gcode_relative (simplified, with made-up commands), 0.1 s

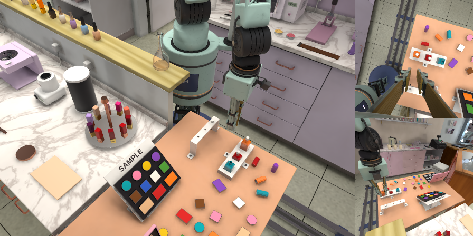R 530 220 126, 1 1 -100, 93 -37 0, 21. Base. Camera 1231 106 854, -68 -9 -72, -15 99 1

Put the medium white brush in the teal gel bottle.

G91 G1 X-6.8 Y-13.8 Z-0.8 A0.1 B-0.1 C4.1 S21.6
